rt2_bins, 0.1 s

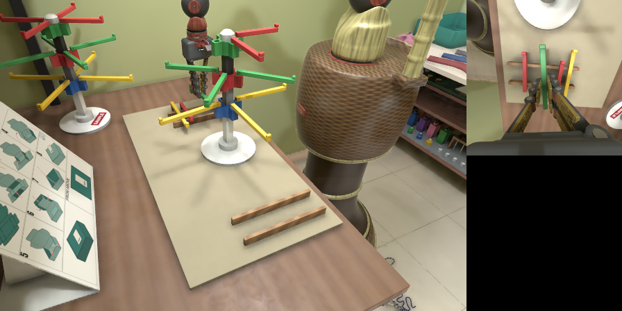R 544 -105 124, 1 1 -100, 95 32 1, 11. Base. Camera 685 897 634, -20 -76 -62, -97 25 0

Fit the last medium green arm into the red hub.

0 122 132 139 127 129 158 254 128 128 128
